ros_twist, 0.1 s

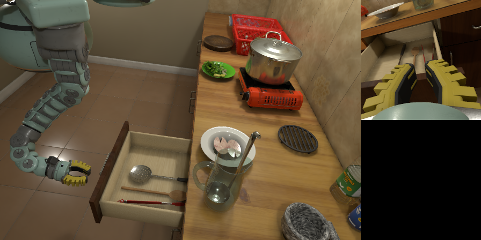R 393 -69 194, 64 74 -20, 74 -67 -10, 15. Camera 972 -169 932, -56 52 -65, 62 78 9

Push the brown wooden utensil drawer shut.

twist: {linear: {x: -0.032, y: -0.029, z: -0.142}, angular: {x: -0.17, y: 0.47, z: -0.23}}
gripper: {position: 0.013}
